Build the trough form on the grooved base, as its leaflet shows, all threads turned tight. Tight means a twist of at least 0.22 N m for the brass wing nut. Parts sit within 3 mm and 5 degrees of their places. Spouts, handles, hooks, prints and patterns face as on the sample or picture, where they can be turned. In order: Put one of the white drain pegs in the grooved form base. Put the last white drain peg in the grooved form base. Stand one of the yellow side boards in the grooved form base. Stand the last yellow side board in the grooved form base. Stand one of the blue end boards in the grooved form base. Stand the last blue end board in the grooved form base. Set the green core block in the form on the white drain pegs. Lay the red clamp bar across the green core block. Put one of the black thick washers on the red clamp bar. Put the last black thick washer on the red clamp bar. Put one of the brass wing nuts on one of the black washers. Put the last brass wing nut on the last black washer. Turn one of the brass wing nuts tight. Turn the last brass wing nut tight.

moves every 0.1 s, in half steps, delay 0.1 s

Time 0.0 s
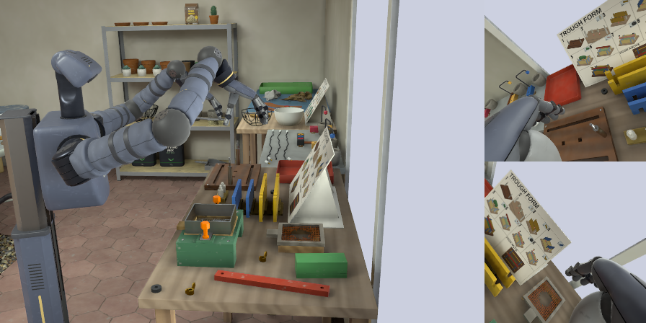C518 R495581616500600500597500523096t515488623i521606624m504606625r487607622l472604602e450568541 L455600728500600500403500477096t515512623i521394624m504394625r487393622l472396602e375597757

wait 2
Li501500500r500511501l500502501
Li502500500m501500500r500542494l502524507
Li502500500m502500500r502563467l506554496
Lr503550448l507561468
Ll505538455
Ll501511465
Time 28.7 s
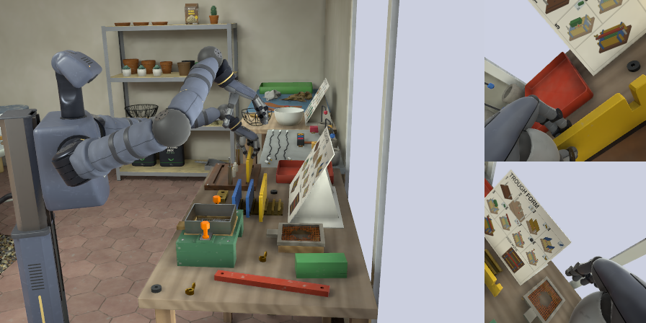C518 R495581616500600500597500523096t515488623i521606624m504606625r487607622l472604602e450569541 L500652765503600505401502512008t515465624i524442625m506443626r490457556l478458551e400613743

hold
hold
L500500500
L502502501
L502504501
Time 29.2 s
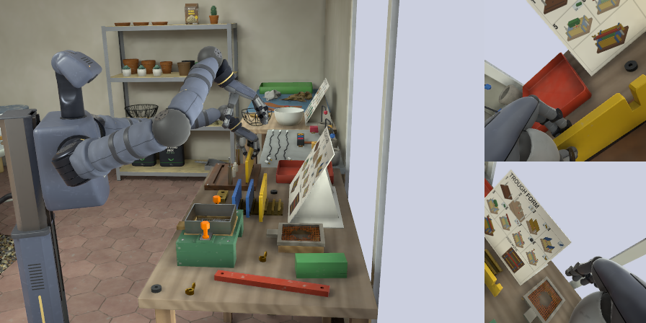C518 R495581616500600500597500523096t515488623i521606624m504606625r487607622l472604602e450569541 L500653765503600504401502513008t515465624i524442625m506443626r490457556l478458551e401613742

L500504500
L498506499
L498506499
L499506497
L501506496
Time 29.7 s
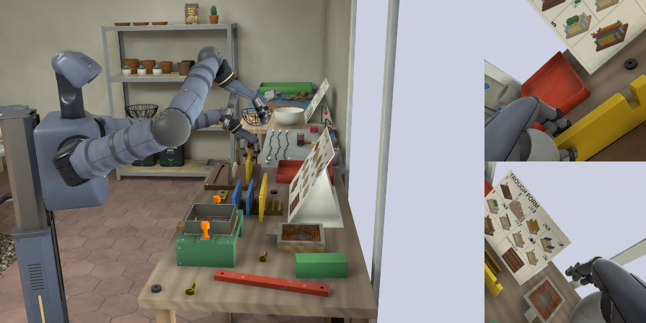C518 R495581616500600500597500523096t515488623i521606624m504606625r487607622l472604602e450569541 L500655765503600504401502513008t515465624i524442625m506443626r490457556l478458551e401614742

L499504497i498507497m500507496
L499504497
L498506499497500501500
L499508502496500499500
L501508503496500499500
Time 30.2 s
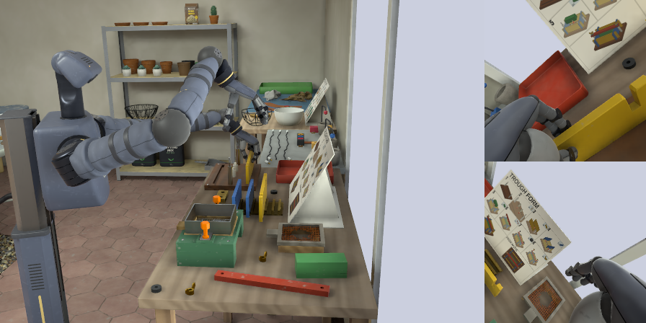C518 R495581616500600500597500523096t515488623i521606624m504606625r487607622l472604602e450569541 L500657765502600502401502513008t515465624i523443625m506443625r490457556l478458551e401615742

L501508503497500501500
L501506503497500501500
L499506502496500499500
hold
hold
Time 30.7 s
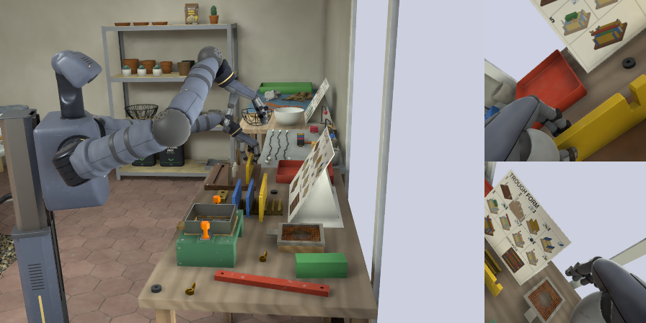C518 R495581616500600500597500523096t515488623i521606624m504606625r487607622l472604602e450569541 L500659765503600499401503513007t515465624i523443625m506443625r490457556l478458551e403615741

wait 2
L500502500t500490497i500505499m500505498
Lt500497499i500502499m500502499
Lt500501500i500499500m500499500
Lt500502500i499498500m500498500
Lt500503500i500497500m500497500
Lt500504500i500496500m500496500
L500498500i500496500m500495500r500500503l501502502
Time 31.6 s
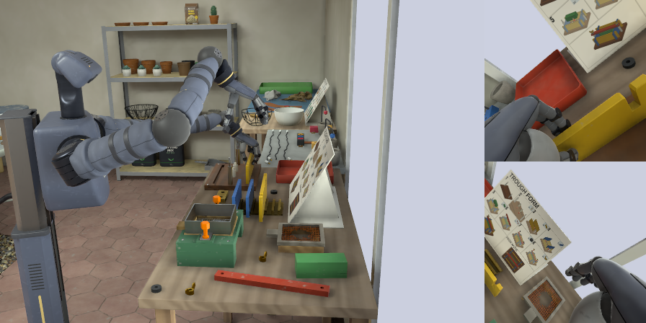C518 R495581616500600500597500523096t515488623i521606624m504606625r487607622l472604602e450569541 L500659765503600499401503513012t515468624i523440625m506441625r490457556l478458551e403616740

Li500497500m500496500r500501504l500501502
Li501498500r500502507l501502505
Lr500501504l500501504
Lr500499503
Lr500500502l500500502
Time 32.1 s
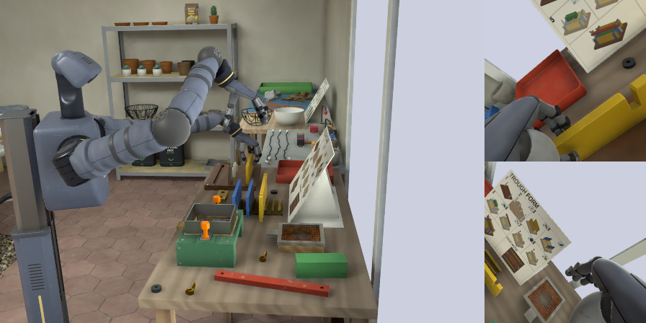C518 R495581616500600500597500523096t515488623i521606624m504606625r487607622l472604602e450569541 L500659765503600499401503513020t515471624i524436625m506436625r490459562l479460556e403616740

hold
Lr500500502l500500502
Lr500500502
Lr500501501
Lr500501501l501500501
L499500502
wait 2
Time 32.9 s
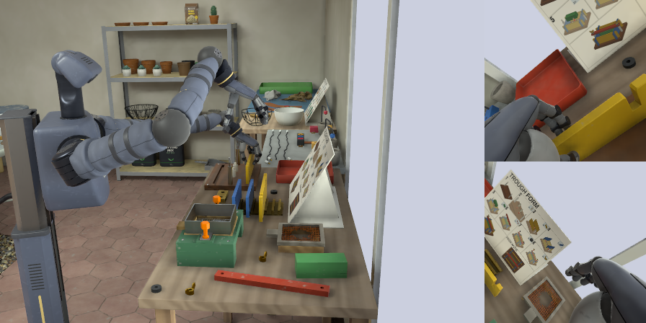C518 R495581616500600500597500523096t515488623i521606624m504606625r487607622l472604602e450569541 L500659766503600499401503513021t515471624i524436625m506435625r490460566l479461559e403616740

hold
L500480500t500501500i500499500m500499500
L499456497
L499436490m500499500
L502428475e498470511
L507434442e492478512
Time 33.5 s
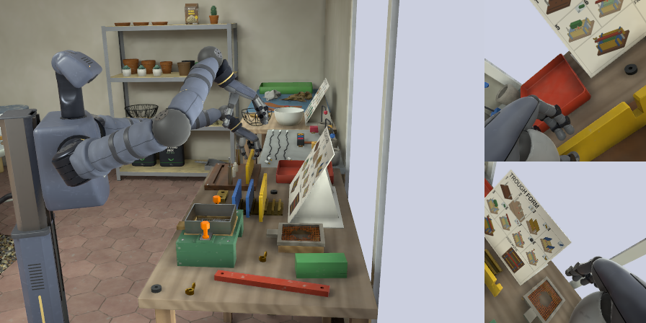C518 R495581616500600500597500523096t515488623i521606624m504606625r487607622l472604602e450569541 L500651765503600499401503513022t515472624i524435625m506435625r490460566l479461559e403613741

L509450413501498503500
L511470395
L513482389
L513494389
L513500389
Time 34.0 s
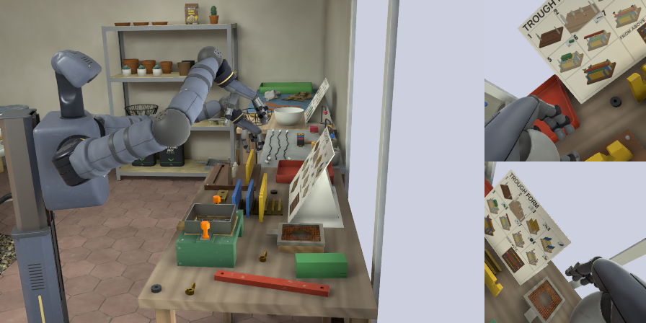C518 R495581616500600500597500523096t515488623i521606624m504606625r487607622l472604602e450569541 L503639742501600500401502512023t515472624i524435625m506434625r490460566l479461559e402611743

L513504389e521502483
L513506389499498502500
L513508389
L513514389
L512516391502500501500
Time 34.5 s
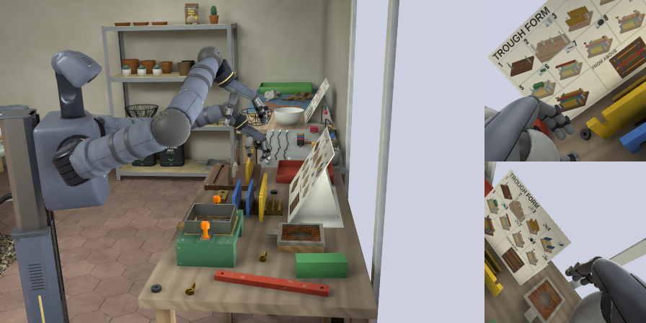C518 R495581616500600500597500523096t515488623i521606624m504606625r487607622l472604602e450569541 L507641712501600499401501511023t515472624i524435625m506434625r490460566l479461559e408612737

L512516391
L512516393
L512518398
L509516417500498500500e529500459
L505512441
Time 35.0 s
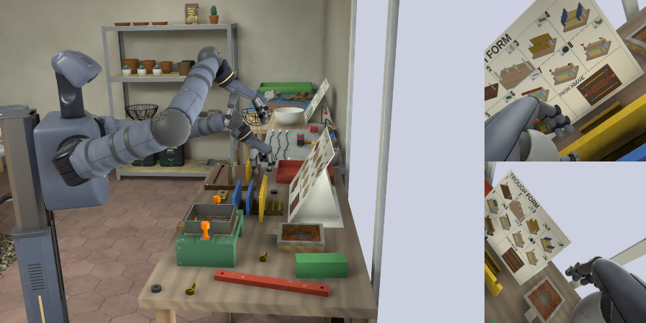C518 R495581616500600500597500523096t515488623i521606624m504606625r487607622l472604602e450569541 L510645683500600500401500511023t515472624i524435625m506434625r490460566l479461559e418615725

L503504471500500500500
hold
hold
hold
L500518500
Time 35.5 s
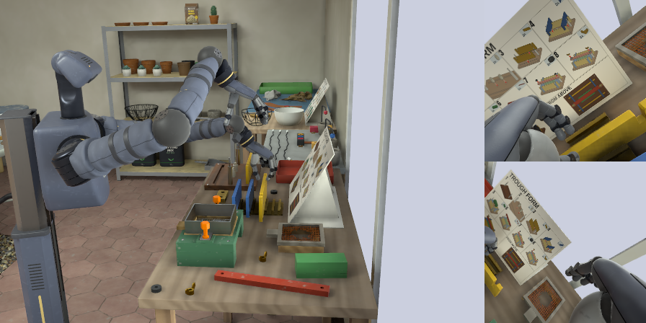C518 R495581616500600500597500523096t515488623i521606624m504606625r487607622l472604602e450569541 L511647675500600500401500510023t515472624i524435625m506434625r490460566l479461559e421615720

L498536499
L500544500
L502540501
L500536500
L498530499
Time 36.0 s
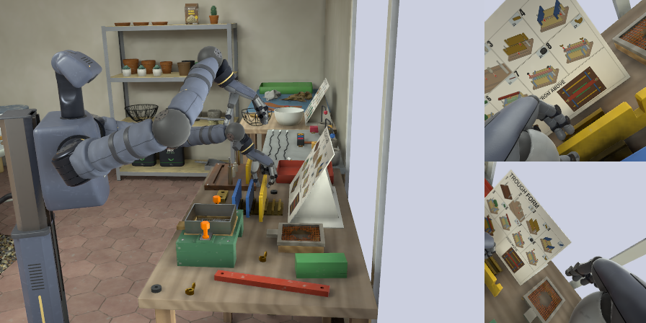C518 R495581616500600500597500523096t515488623i521606624m504606625r487607622l472604602e450569541 L511655675500600500401500510023t515472624i524435625m506434625r490460566l479461559e420619720

L497518501
L499508502
hold
hold
Lt500495500i500503500m500504500
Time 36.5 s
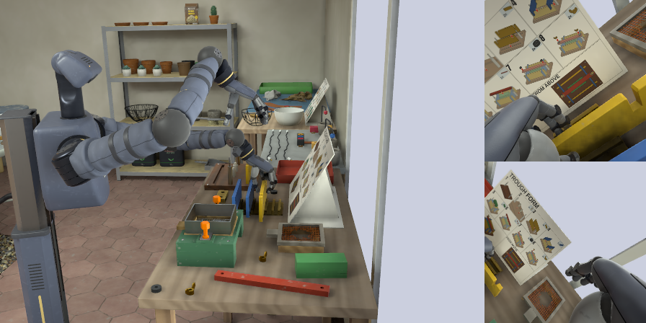C518 R495581616500600500597500523096t515488623i521606624m504606625r487607622l472604602e450569541 L511660675500600500401500510023t515472624i524435625m506434625r490460566l479461559e419622720

Li500504500m500505500
Lt500495500i500504500m500505500
L500498500t500495500i500504500m500505500
Lt500496500i500504500m500505500
Lt500495500i500504500m500505500
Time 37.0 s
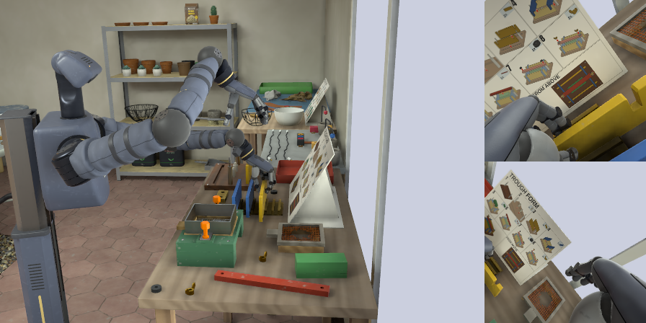C518 R495581616500600500597500523096t515488623i521606624m504606625r487607622l472604602e450569541 L511659675500600500401500510011t515466625i524440625m506441626r490460566l479461559e419622720

Lt500500499i500505500m500500499
Lt500495498i499501499m500503498
Lt501489496i499503498m500505497r500500498l500500498
Lt502483495i498504498m499507498r500500497
L500496500i499506498m499507497l501500497
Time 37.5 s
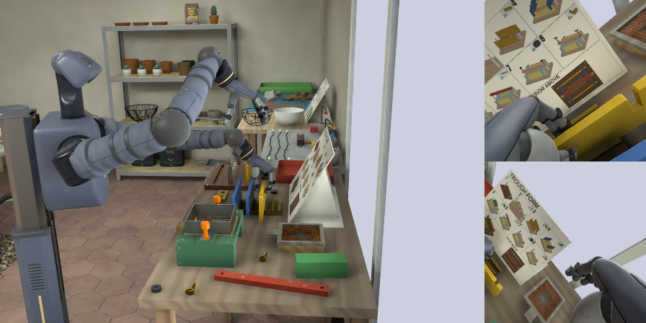C518 R495581616500600500597500523096t515488623i521606624m504606625r487607622l472604602e450569541 L511659675500600500401500510008t515465624i524442625m507442625r490460565l479461558e419622720

L500480500r500500497
L500460500m500508497r500500497l501500498
L498438503r500500497l500500498
L492426512t501486495r500500497l500500498
L481418533e490460529
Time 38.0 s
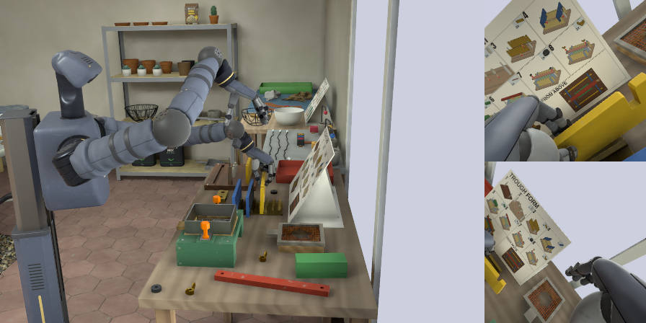C518 R495581616500600500597500523096t515488623i521606624m504606625r487607622l472604602e450569541 L511650676500600500401500510008t515464624i524441625m507442626r490460561l479460555e420618721

L472420553m499508496r500499497l500499498e479460543
L466428571
L461438577502500501500
L460446584503500499500r499499498l500499498
L459450585
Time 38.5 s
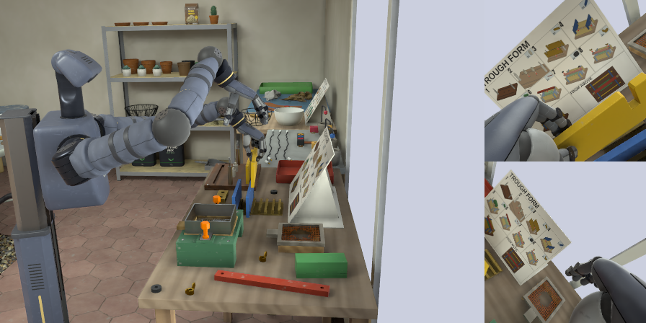C518 R495581616500600500597500523096t515488623i521606624m504606625r487607622l472604602e450568541 L502631692500600501401500510007t515464624i524442625m506442625r490459557l479459552e414610731

L456458589
L455462590r500498499
L455468590502500501500
L454472592503500499500e443484544
L453478594
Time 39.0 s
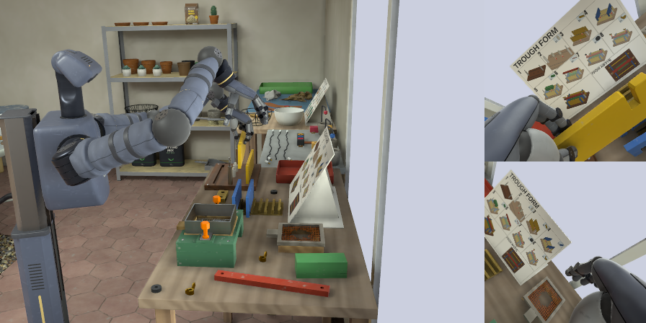C518 R495581616500600500597500523096t515488623i521606624m504606625r487607622l472604602e450568541 L490621717501600502401501510007t515464624i524441625m506442625r490457556l478459551e400606744

L453482594
L455492595502500501500
L455498595503500499500
L453508594
L453518594
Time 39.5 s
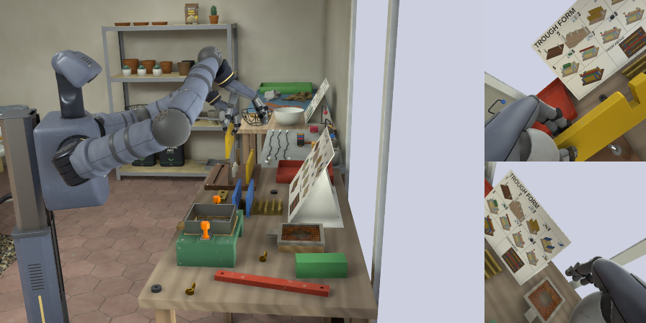C518 R495581616500600500597500523096t515488623i521606624m504606625r487607622l472604602e450569541 L478618742502600504401501510007t515464624i524441625m506442625r490457556l478459551e384605754

L456532589503500499500
L460546584
L466564571e446508513
L472578558e448508509
L479588539
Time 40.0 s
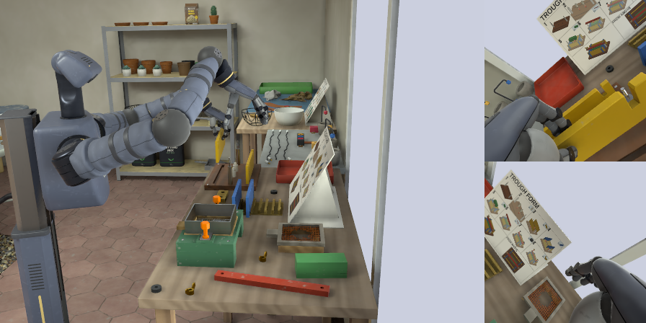C518 R495581616500600500597500523096t515488623i521606624m504606625r487607622l472604602e450569541 L467631764502600505401502511007t515464624i524441625m506442625r490457556l478459551e368607758

L487590523
L495576508
L499554502
L500528500
hold
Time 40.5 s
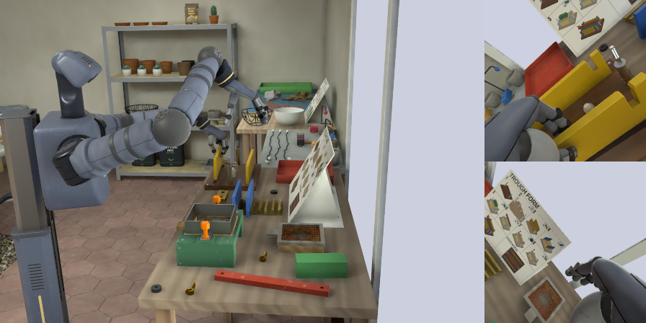C518 R495581616500600500597500523096t515488623i521606624m504606625r487607622l472604602e450568541 L464651769502600505401501510007t515464624i524441625m506442625r490457556l478459551e362611759

hold
hold
hold
L498500499501502498500
L498504499501506498500
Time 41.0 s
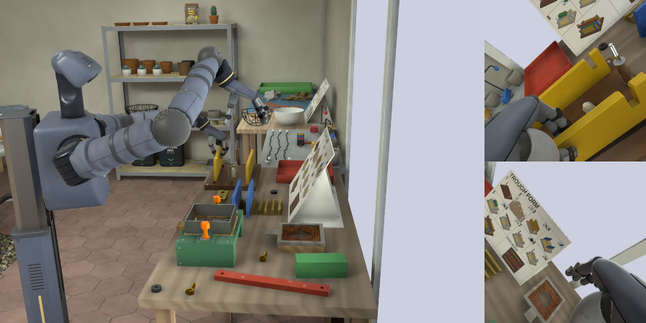C518 R495581616500600500597500523096t515488623i521606624m504606625r487607622l472604602e450568541 L464651769502600505401502511007t515464624i524441625m506442625r490457556l478459551e362611759

L499504502501506498500t500486496
L499502502501504498500
hold
hold
hold
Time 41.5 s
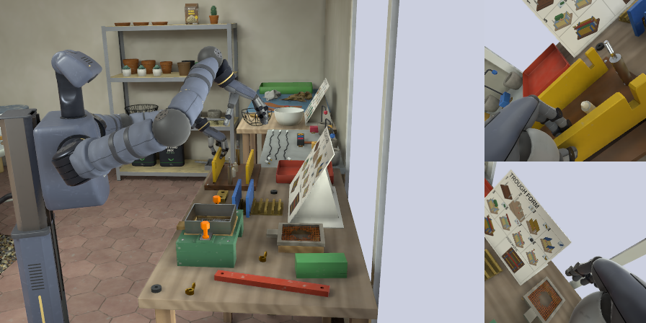C518 R495581616500600500597500523096t515488623i521606624m504606625r487607622l472604602e450568541 L464653769504600506401503514008t515464625i524442625m506442625r490457556l478459551e361612759

L498500499
hold
L498502499
L500504500
L500506500
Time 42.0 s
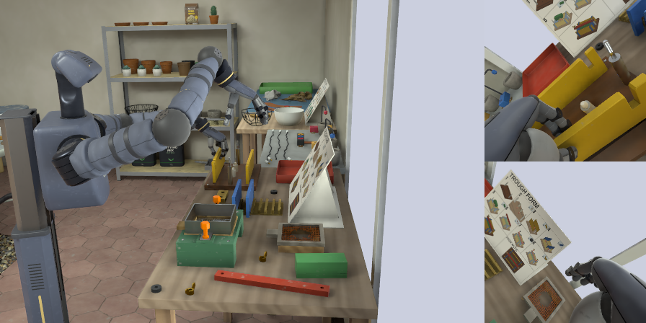C518 R495581616500600500597500523096t515488623i521606624m504606625r487607622l472604602e450568541 L464653769504600506401503514008t515464625i524442625m506442625r490457556l478459551e361612759

L500506500
L499506497
L499506494
L498506496
L499504497498500499500
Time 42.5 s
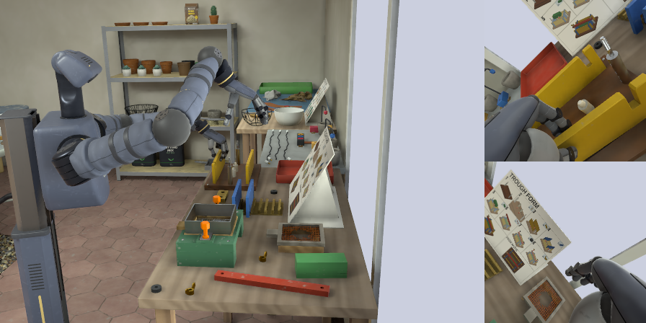C518 R495581616500600500597500523096t515488623i521606624m504606625r487607622l472604602e450568541 L464655769504600506401503514008t515464625i524442625m506442625r490457556l478459551e361612759

L500506500496500499500
L501506503
L501508503497500501500
L501508503494500501500
L501508503
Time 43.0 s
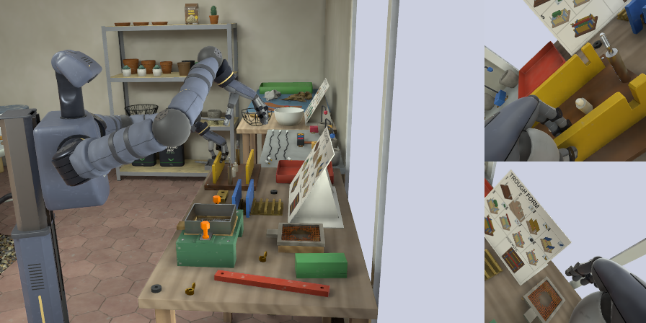C518 R495581616500600500597500523096t515488623i521606624m504606625r487607622l472604602e450568541 L464658769503600503401503514008t515464625i524442625m506442625r490457556l478459551e361613759

L501506503497502501500
hold
hold
L498500499t499489496i499505498m500505498
Lt500496499i500502499m500502499
Lt500501500i500499500m500499500
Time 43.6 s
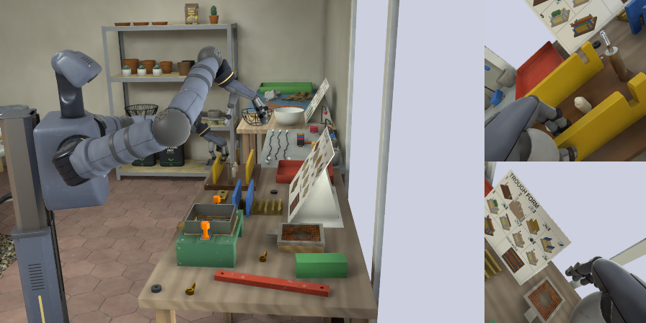C518 R495581616500600500597500523096t515488623i521606624m504606625r487607622l472604602e450568541 L464659769503600501401503515008t515464625i524441625m507442625r490457556l478459551e362614758

Lt500502500i500498500m500498500
Lt500503500i500497500m500497500
Lt500504500i500496500m500496500
Lt500505500i500495500m500495500r500502504l500500503
Li500498501l500501503
L500500500r500502507l501502506
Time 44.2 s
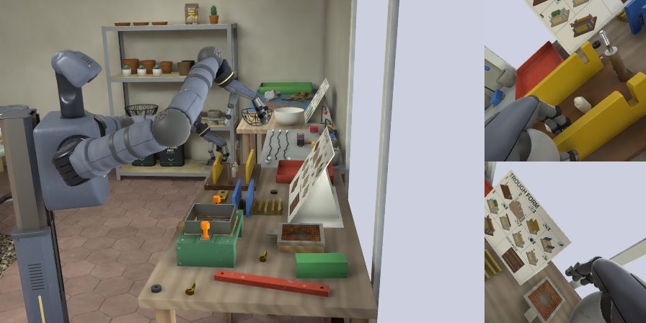C518 R495581616500600500597500523096t515488623i521606624m504606625r487607622l472604602e450568541 L464659769503600501401503515018t515470625i524436625m507437626r490457556l478459551e362614758

Lr500500504l500501503
Lr500500502l500500503
Lr500500502l500500502
hold
Lr500500502
Lr500500502l501500501
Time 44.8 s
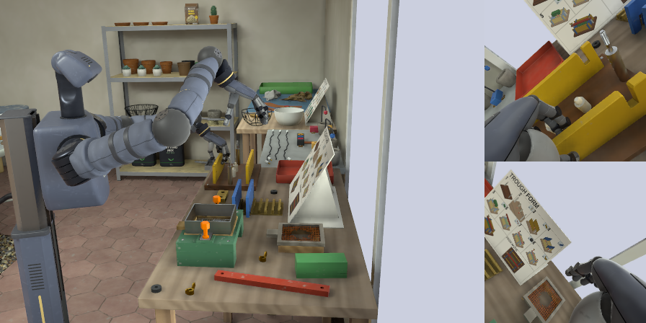C518 R495581616500600500597500523096t515488623i521606624m504606625r487607622l472604602e450568541 L464659769503600501401503515021t515472625i524436626m507435626r490459564l478460558e362614758

L500496500i500498500m500499500
L500480500r500501501l500500501
L500460500
L502442494
L508430481
L518432454500498500500
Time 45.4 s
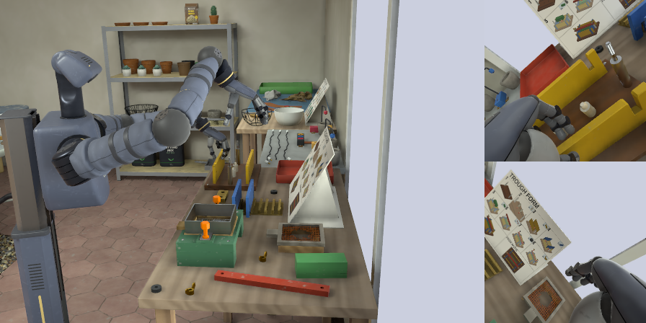C518 R495581616500600500597500523096t515488623i521606624m504606625r487607622l472604602e450568541 L464651769503600501401503515023t515472625i524434626m507434626r490460566l478460559e362612759

L527442429499498502500
L535456413e538494494
L538470405e544496491
L540482402500498500500e546502487
L540488402e550502485
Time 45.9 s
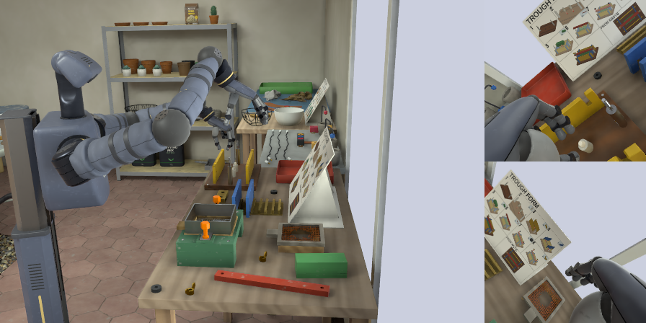C518 R495581616500600500597500523096t515488623i521606624m504606625r487607622l472604602e450568541 L472637750503600500401502514023t515472625i524434626m507434626r490460566l478460559e371610757

L540494402499498502500e556508480
L539498401e561508476
L539504401
L539508404
L540510402500498500500
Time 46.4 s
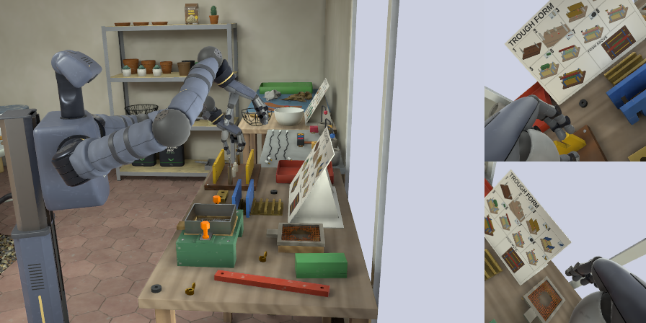C518 R495581616500600500597500523096t515488623i521606624m504606625r487607622l472604602e450569541 L483636724501600500401501512023t515472625i524434626m507434626r490460566l478460559e386612752

L539514401
L537520403499498502500
L538524405
L538532410
L534538419e544512455
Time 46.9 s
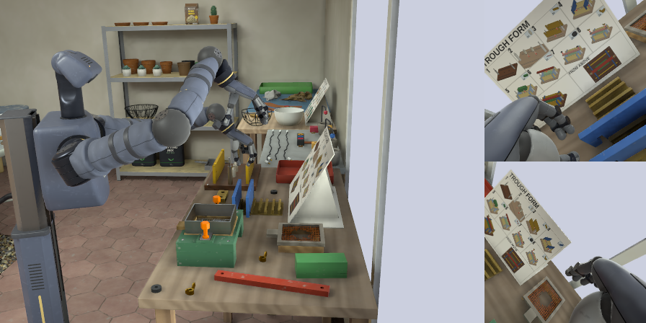C518 R495581616500600500597500523096t515488623i521606624m504606625r487607622l472604602e450569541 L494641698500600500401500511023t515472625i524434626m507434626r490460566l478460559e403615740

L523542443502500501500
L512538467
L504524486
L499508497
hold
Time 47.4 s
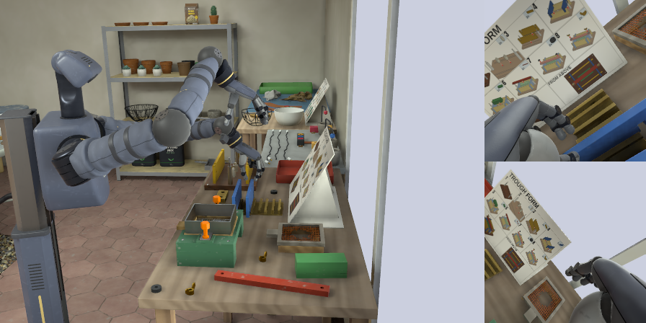C518 R495581616500600500597500523096t515488623i521606624m504606625r487607622l472604602e450568541 L500650684500600500401499511023t515472625i524434626m507434626r490460566l478460559e411619732

hold
L498514499
L499530497
L500538500
L500536500
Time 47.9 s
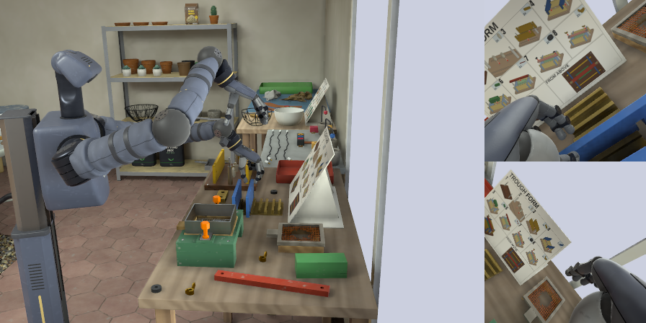C518 R495581616500600500597500523096t515488623i521606624m504606625r487607622l472604602e450568541 L499653684500600500401500511023t515472625i524434626m507434626r490460566l478460559e410620732

L500532500
L498524499
L498514499
hold
hold
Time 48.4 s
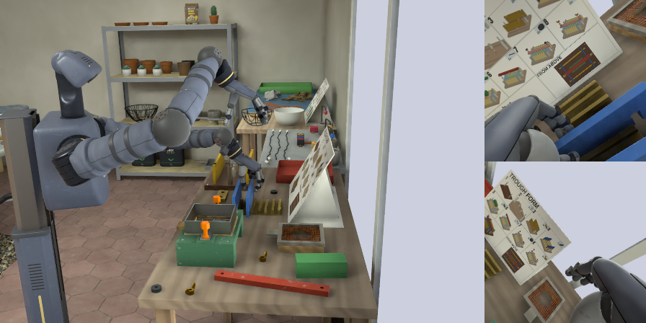C518 R495581616500600500597500523096t515488623i521606624m504606625r487607622l472604602e450568541 L499661684500600500401500511023t515472625i524434626m507434626r490460566l478460559e409624732

Lt500494500i500507500m500505500
Lt500493500m500506500
Li500508499m500506499
Lt500494499i500508499m500506499
Lt500499500i500502500m500506500
Lt500499499m500502500
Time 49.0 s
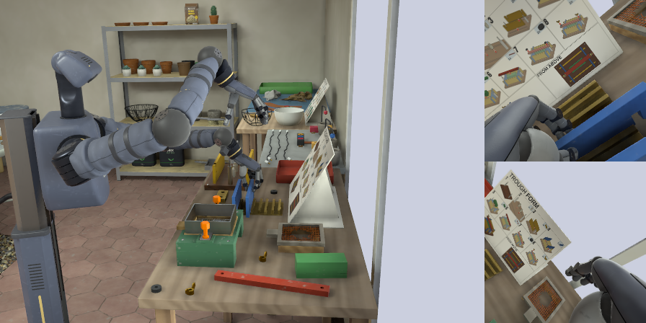C518 R495581616500600500597500523096t515488623i521606624m504606625r487607622l472604602e450568541 L499661684500600500401500511010t515466625i525442626m507441625r490460566l478460559e409624732

Lt501490497i498505498m499502498
Lt502482494i498509497m499504497r500500497l501500498
L500498500t502477492i498511496m499508496
L500480500r500500497l501500497
L500458500i497512495r500500497
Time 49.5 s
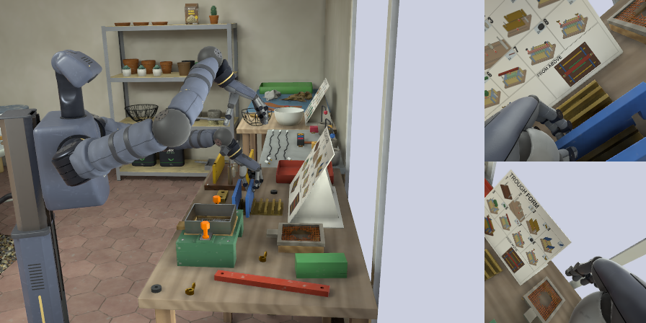C518 R495581616500600500597500523096t515488623i521606624m504606625r487607622l472604602e450568541 L499661684500600500401500511007t515464624i524443626m506442625r490460564l479460558e409624732

L499438502498498499500t502480492r500500497l500500498
L497428505500496500500r500500497l500500498
L490420520500484500500e500458514
L483418534500472500500m500509496r500499497l500499498
L478430545498466499500
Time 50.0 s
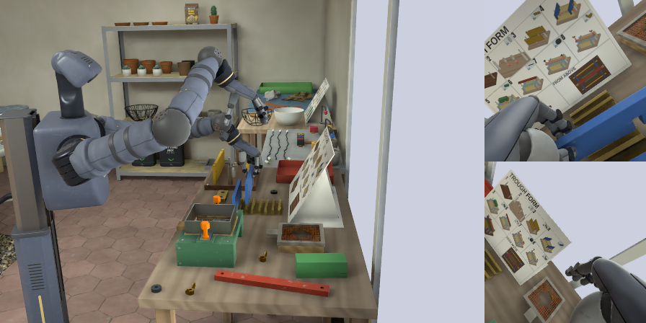C518 R495581616500600500597500523096t515488623i521606624m504606625r487607622l472604602e450568541 L499645686500600500400500505007t514464624i523443626m506442625r490460560l479460554e410617733

L477444547499464497500l500499498
L477458550501462498500
L478464548500462500500i498511496r499499499l500499498
L477470547498462499500
L477472547499462497500
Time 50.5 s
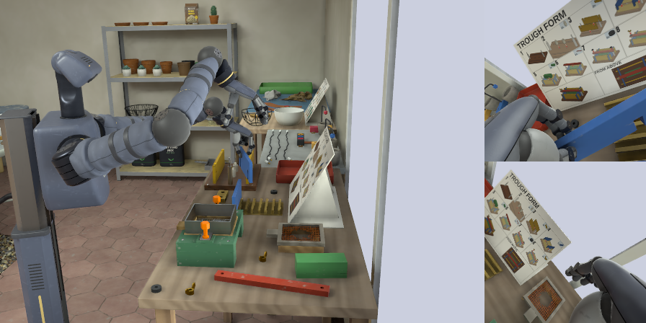C518 R495581616500600500597500523096t515488623i521606624m504606625r487607622l472604602e450568541 L493630699502600500404502471007t514464624i523443626m507442625r490459557l478459552e407610738

L477476550501462498500r500499499
L477478547500464500500
L477482547498462499500
L477484547498462499500
L477486547499462497500e487486513
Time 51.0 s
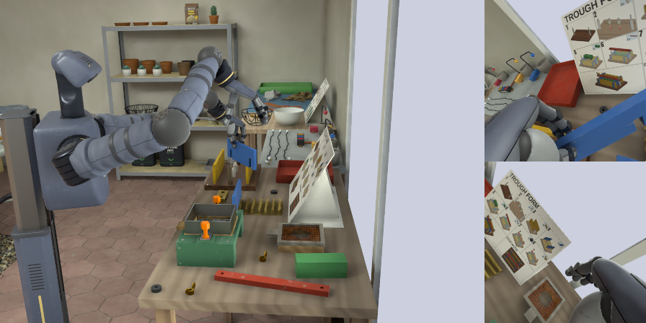C518 R495581616500600500597500523096t515488623i521606624m504606625r487607622l472604602e450568541 L486624711504600500420503440007t514464624i524443626m507442625r490458556l478458551e404608741

L477488550499462497500
L475492548498464499500
L477496547498464499500e489488510
L478498548498462499500e483472515
L477502547498462499500e479466517
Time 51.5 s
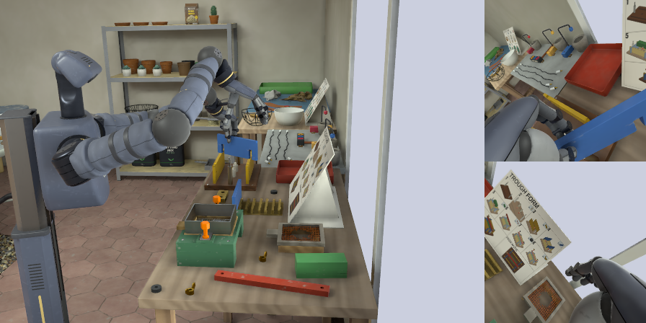C518 R495581616500600500597500523096t515488623i521606624m504606625r487607622l472604602e450568541 L480622724506600501446504416007t514464624i524443626m507442625r490458556l478458551e400605744

L477506547498462499500e480470516
L477512547498462499500e480474516
Re500498500 L477526547498464499500e478478515
L479538543497466498500e477484514
L484546532498474499500e485498509
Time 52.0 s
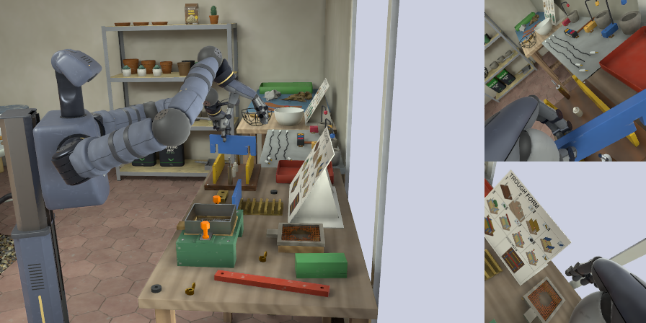C518 R495581616500600500597500523096t515488623i521606624m504606625r487607622l472604602e450568541 L474625737507600501479503402007t514464624i524443626m507442625r490458556l478458551e395597748

L491544518498486499500
L497528505
hold
hold
L500498500
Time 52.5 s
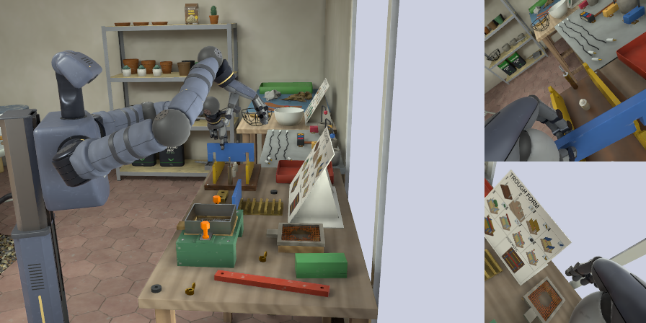C518 R495581616500600500597500523096t515488623i521606624m504606625r487607622l472604602e450569541 L471634742508600501492501400007t514464624i524443626m507442625r490458556l478458551e392598750

L500500500
L500506500502496501500t503480493m498510495r500499500
L499510497501494503500
L499512497501496503500
L501512498
